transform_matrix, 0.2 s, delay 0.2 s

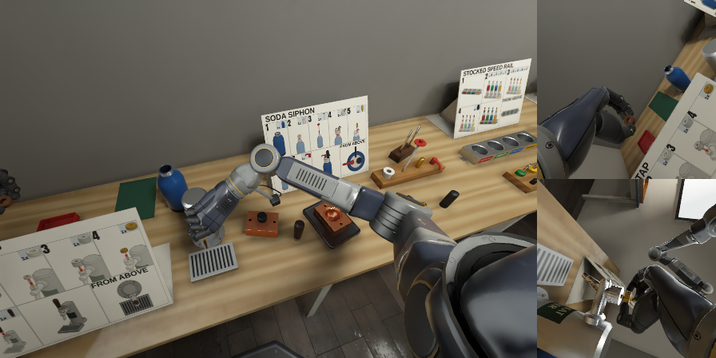R 453 63 222, 41 71 -58, -87 50 0, 10, tips 17 29 107, 18 64 108, 6 44 66, -10 40 59, -21 40 54. L 492 363 378, 32 12 -94, -89 39 -25, 14, tips 15 -31 124, 24 -60 125, 6 -60 125, -10 -43 56, -22 -42 51. Base. Head -17 49. Camera 108 -23 726, 63 -20 -75, -30 -95 0
right matrix: -0.285 -0.868 0.408 0.453 -0.501 0.497 0.708 0.063 -0.817 -0.003 -0.576 0.222; gripper: 0.010; thumb: 0.017 0.029 0.107; index: 0.018 0.064 0.108; middle: 0.006 0.044 0.066; ring: -0.010 0.040 0.059; little: -0.021 0.040 0.054
left matrix: -0.338 -0.885 0.319 0.492 -0.912 0.392 0.123 0.363 -0.234 -0.249 -0.940 0.378; gripper: 0.014; thumb: 0.015 -0.031 0.124; index: 0.024 -0.060 0.125; middle: 0.006 -0.060 0.125; ring: -0.010 -0.043 0.056; little: -0.022 -0.042 0.051
base: 0.000 0.000 0.000
head: -0.302 0.849

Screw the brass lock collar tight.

right matrix: -0.390 -0.738 0.551 0.456 -0.434 0.675 0.597 0.062 -0.813 -0.006 -0.583 0.220; gripper: 0.000; thumb: 0.021 0.055 0.091; index: 0.024 0.036 0.090; middle: 0.006 0.044 0.063; ring: -0.010 0.040 0.058; little: -0.021 0.041 0.052
left matrix: -0.338 -0.886 0.318 0.493 -0.912 0.392 0.122 0.363 -0.233 -0.248 -0.940 0.378; gripper: 0.000; thumb: 0.016 -0.042 0.121; index: 0.022 -0.054 0.123; middle: 0.006 -0.055 0.124; ring: -0.011 -0.043 0.055; little: -0.021 -0.041 0.052
head: -0.299 0.848
